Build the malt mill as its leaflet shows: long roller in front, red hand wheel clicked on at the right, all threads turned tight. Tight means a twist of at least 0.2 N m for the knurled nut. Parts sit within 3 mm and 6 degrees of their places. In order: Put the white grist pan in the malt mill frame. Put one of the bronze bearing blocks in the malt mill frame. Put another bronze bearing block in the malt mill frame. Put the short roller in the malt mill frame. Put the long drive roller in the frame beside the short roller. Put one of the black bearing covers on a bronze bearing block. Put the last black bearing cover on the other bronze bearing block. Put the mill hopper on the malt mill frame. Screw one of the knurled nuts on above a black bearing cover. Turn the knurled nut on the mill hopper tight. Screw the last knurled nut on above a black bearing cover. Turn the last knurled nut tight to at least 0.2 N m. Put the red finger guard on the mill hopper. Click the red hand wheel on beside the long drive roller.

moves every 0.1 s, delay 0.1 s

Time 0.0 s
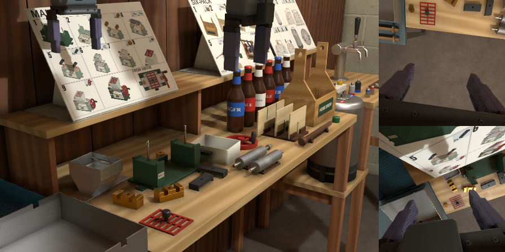C518 R431542530500600497576502565094e441436596 L525542484498600503565499576094e574444433

hold
B497502500
B491507500
B481514500
B472521500
B464526500
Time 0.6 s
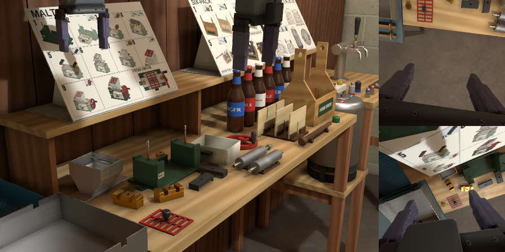C518 R439541533500600497576502565094e450436599 L534542487498600503565499576094e583444436

B457531500
B452535501
B449537501
B448538500
B449538500
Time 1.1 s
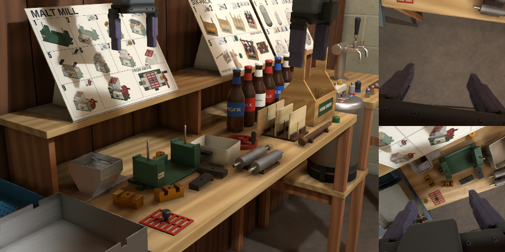C518 R471542543500600497576502566094e481436609 L565542496498600503565499576094e614444446

B451537500
B454534500
B459530500
B466525500
B474519500
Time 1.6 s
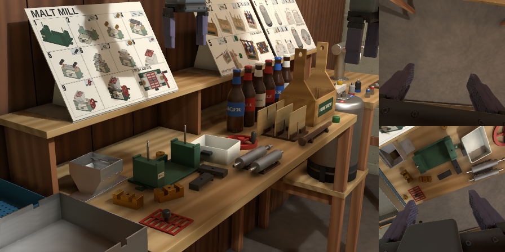C518 R500542552500600497576502566094e509436618 L594542505498600503565499576094e643444455

B483512501
B493505500
B499501497
B502500492
B502500486
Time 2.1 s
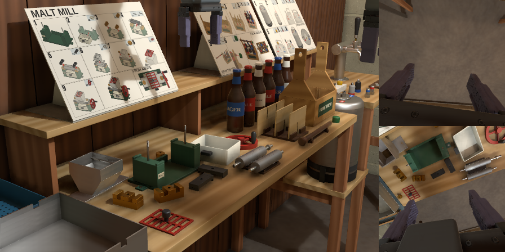C518 R504542554500600497576502565094e515436620 L598542507498600503565499576094e647444456

B502500478
B502500471
B503500465
B504500460
B505500454
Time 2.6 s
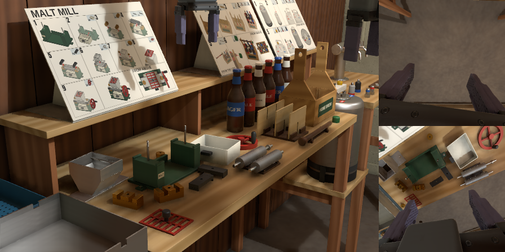C518 R502542570499600497583502555094e520436634 L590542512498600503574499568094e632444456

B505500448
B506500443
B507499438
B507499434
B507500430
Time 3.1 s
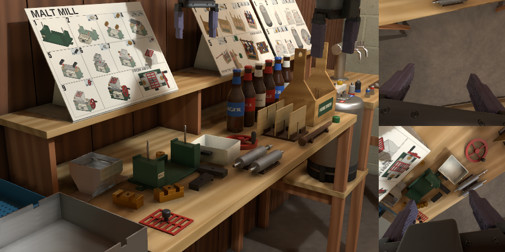C518 R503542600499600497593502536094e535436659 L576542524499600503587499550094e605444460

B507500426
B508499423
B509499421
B509499419
B508500418
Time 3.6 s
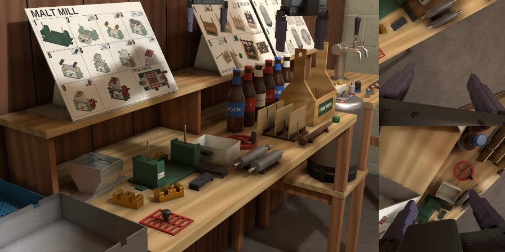C518 R515542638498600498600502507094e563436685 L562542544500600504598499522094e571444474

B508500417
B509499416
B509499417
B509499418
B508500419
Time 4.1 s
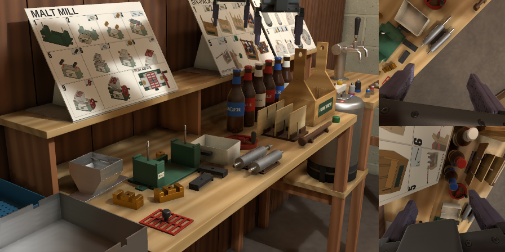C518 R539542673497600498597502475094e599436702 L555542569501600503599499490094e541444500

B508500421
B508499423
B508499426
B507499430
B507500434
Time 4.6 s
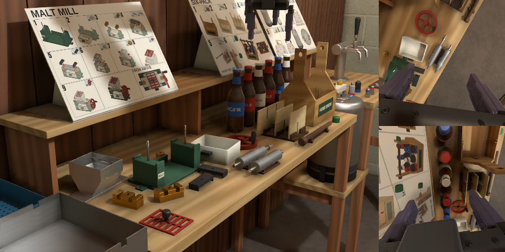C518 R570542697497600499585502448094e636436708 L555542592502600503592499462094e522444531

B507500438
B506500442
B505500447
B505500453
B504500459
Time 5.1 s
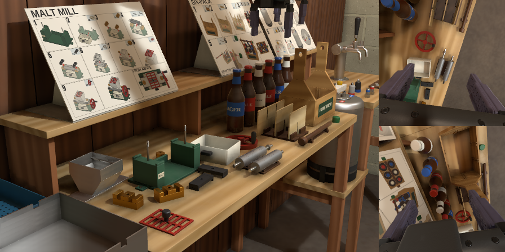C518 R596542708497600500572502431094e663436704 L559542609503600502582499443094e514444556

B504499465
B503499472
B502500478
B502501484
B501500491
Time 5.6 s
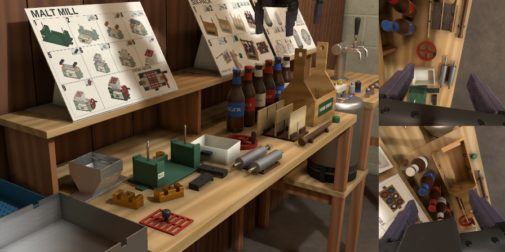C518 R610542711497600500565502424094e676436701 L563542617503600502576499435094e512444569

hold
hold
hold
hold
hold
hold
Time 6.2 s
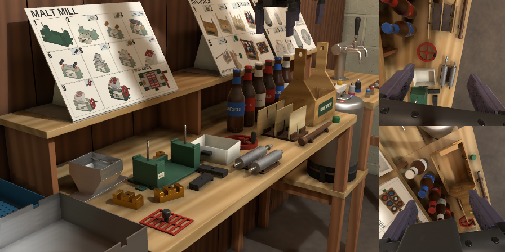C518 R610542711497600500565502424094e676436701 L563542617503600502576499435094e512444569

L502501501501500499500
L505502504502500497500
L509503507504499495500
L512505510506498493500e491516492
L515505512508498491500e487525488
L517505515510497489500e487527485
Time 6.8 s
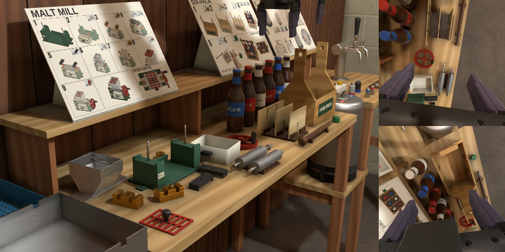C518 R610542712497600500565502424094e676436701 L567544621512599510577497436094e508451566

L517504518511495487500e487530482
L516503519512493486500e486534478
L513501521514490486500e488539474
L508501522515488486500e490543470
L501500522515485487500e492542467
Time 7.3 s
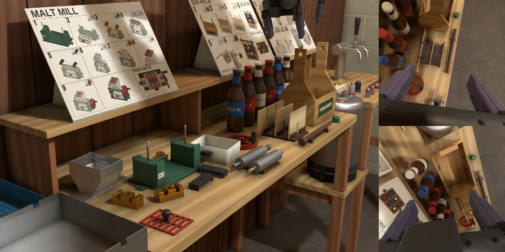C518 R610542712497600500565502424094e676436701 L576545631532588534583491445094e502470554

L493500521514482488500e495544464
L484501517513479489500e499544460
L475505512512477490500e502542455
L466509506510475492500e506539453
L458513499507473494500e509536451
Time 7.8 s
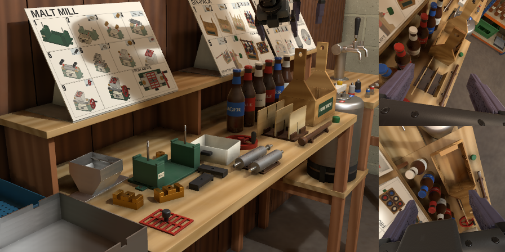C518 R610542711497600500565502424094e676436701 L568547640529569566596482477094e502493532

L453518489505471495500e513532450
L449524479502471497500e516527450
L448528470499472499500e517521451
L449529462497472500500e518515453
L452530454495473501500e519510456
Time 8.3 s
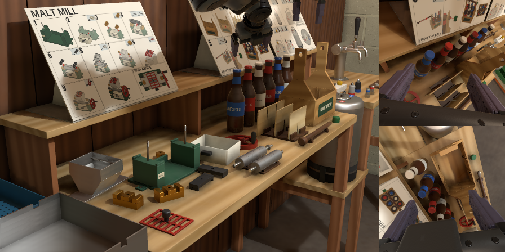C518 R610542712497600500565502424094e676436701 L541559630495566575593476527094e510506506

L456530449493475502500e518506459
L460528446492478503500e517502463
L466526445491480503500e516499467
L472522446491482503500e514496471
L477518450492484503500e512495476
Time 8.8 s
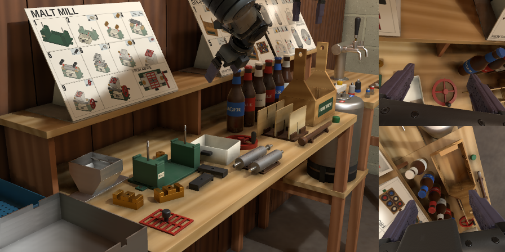C518 R610542711497600500565502424094e676436701 L519574602463574556573487567094e518506486

L482514455492486502500e510495480
L486511462493489502500e508495484
L490508471495492502500e506495488
L494506479496495501500e504496492
L496503488497497501500e502498496
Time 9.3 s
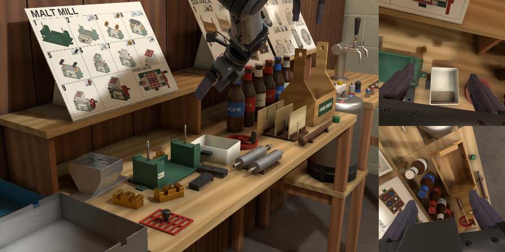C518 R610542711497600500565502424094e676436701 L510580581450578537558498581094e522503478

L498501495
hold
hold
L498510504500499500460
L495522509500497499460
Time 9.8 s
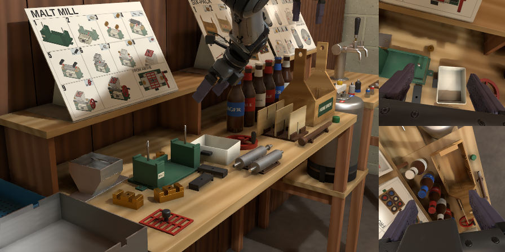C518 R610542711497600500565502424094e676436701 L509581579449579535556500583094e523504478

L491533512500496499460
L488540512500496500500
L488544510500496500460
L488543507500496499460
L490537502500497499470
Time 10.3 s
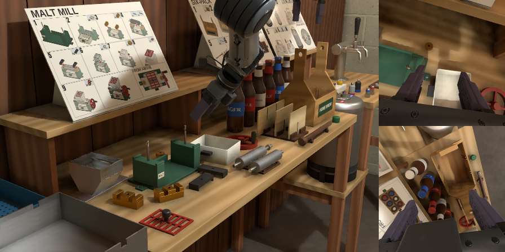C518 R610542712497600500565502424094e676436701 L504602585448579531550500586054e525517489

L493528500
L497515499
L499504500
hold
hold
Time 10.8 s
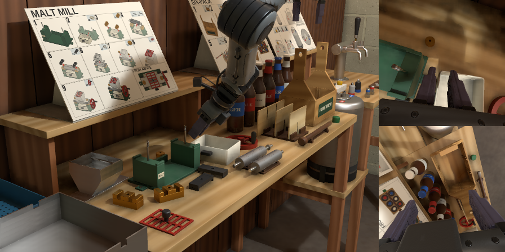C518 R610542711497600500565502424094e676436701 L501612585447580530549500587024e526520492

hold
hold
L500511499
L499522499500501501500
L501525500
L500522500
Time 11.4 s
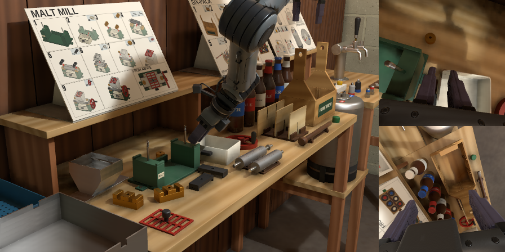C518 R610542712497600500565502424094e676436701 L501619585447579530549500587024e527523495

L500514500
hold
L500500500
L500500500500500500476
hold
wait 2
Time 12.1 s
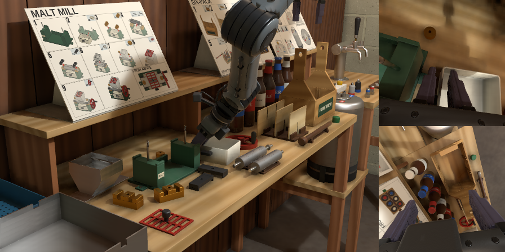C518 R610542711497600500565502424094e676436701 L501623585447579530549500587024e528524497

hold
hold
hold
hold
L501488500
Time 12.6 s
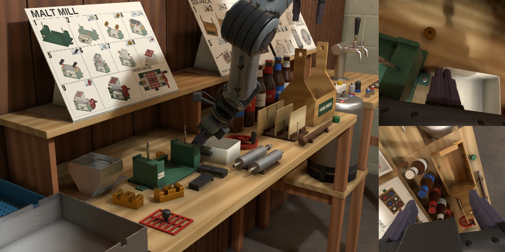C518 R610542711497600500565502424094e676436701 L501623585447579530549500587003e528524497

L501474500500498500500
L500460499500489500500
L502453497500480500500
L503450494500475500500
L502450489500472500500
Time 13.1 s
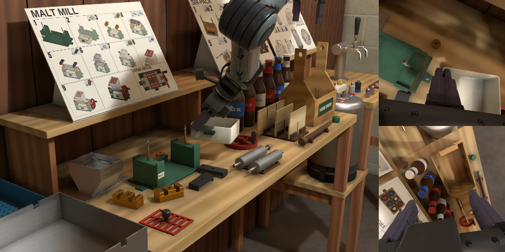C518 R610542712497600500565502424094e676436701 L502601583441579516526500597003e527521493

L500451483500471500500
L498453478500472500500
L495458470500472500500
L492463464500471500500
L487472458499471500500
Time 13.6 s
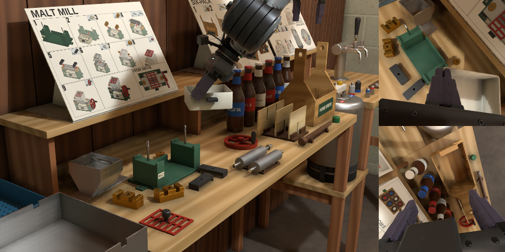C518 R610542711497600500565502424094e676436701 L500577570441580485474499597003e528520490

L484483454499471500500
L482499452499471500500e504497489
L482514454500471500500e506501494
L483526461500473500500
L486536468500476500500
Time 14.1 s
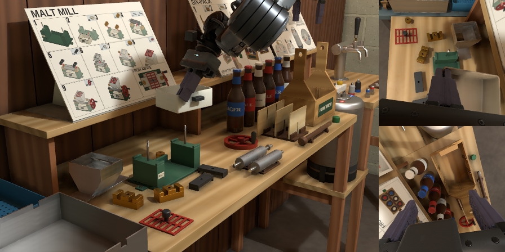C518 R610542711497600500565502424094e676436701 L490579546458580457429500570003e532521485

L488543476500485500500
L490545482500494501500
L494540489
L497532496
L499518499
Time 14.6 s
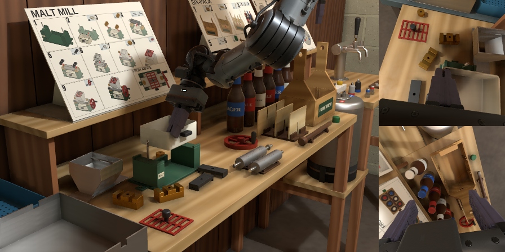C518 R610542711497600500565502424094e676436701 L486600538464579451419500559003e541531490

hold
L499500499500500500500
L500500500
L501503501
L500513501
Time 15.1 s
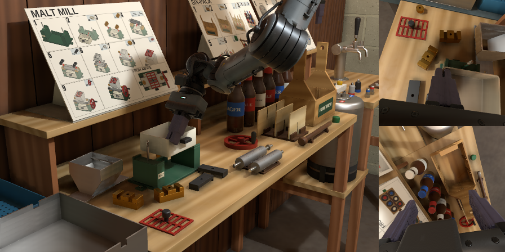C518 R610542711497600500565502424094e676436701 L486602538464579451420500559003e542532491

L500525500
L501533501
L501535501
L499528502
L498519502
